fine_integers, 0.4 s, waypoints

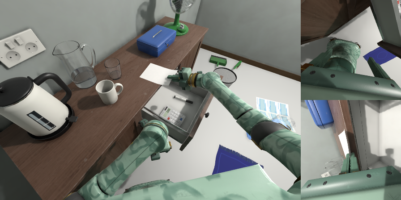R 634 -216 237, 65 65 -40, -28 -29 -92, 2. L 281 -49 164, 0 0 -100, 0 -100 0, 110. Camera 155 -14 742, 57 -11 -82, -19 -98 0
63396,-21564,23651,-18665,7650,-5044,158,28109,-4857,16426,-31412,-7,17,11000

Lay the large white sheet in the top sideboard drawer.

61751,-23055,23800,-19081,7833,-4920,0,28110,-4856,16423,-31413,-6,9,11000
